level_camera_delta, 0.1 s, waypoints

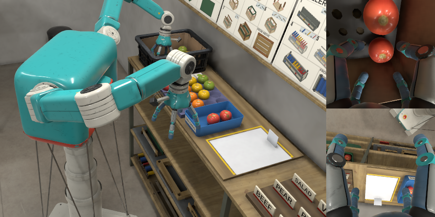R 71 726 970, 0 100 0, 23 0 97, 126, tips 0 -73 123, 72 0 123, 0 72 123, -72 0 123. L 30 917 1780, -8 97 -21, 93 0 -38, 72, tips 0 42 123, 43 0 123, 0 -43 123, -43 0 123. Base. Camera 1011, 2 57 82, 100 -4 0

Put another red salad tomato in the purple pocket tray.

R501501501m500500500 L499529493499501500489t500494500i494500500m500506500r506500500 B501500500
